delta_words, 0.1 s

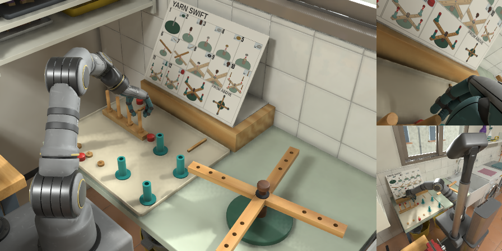R -157 891 1228, 0 100 0, 100 0 9, 22, tips 13 22 104, 18 56 106, 3 56 105. Base. Camera 991, 0 61 79, 100 0 0

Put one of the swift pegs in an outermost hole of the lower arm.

R down 15 close 8t500504500i500494500m500495500 B500500500
